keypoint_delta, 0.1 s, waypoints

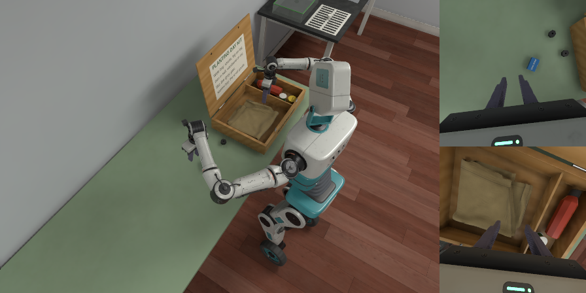R 284 1474 1420, 1 100 0, 39 0 92, 69. L -127 1379 924, -11 99 10, 68 1 74, 34. Base. Camera 1621, 0 81 58, 100 0 0

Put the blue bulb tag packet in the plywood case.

R471500476501500496497500507 L500500500500500500500500500 B500500500
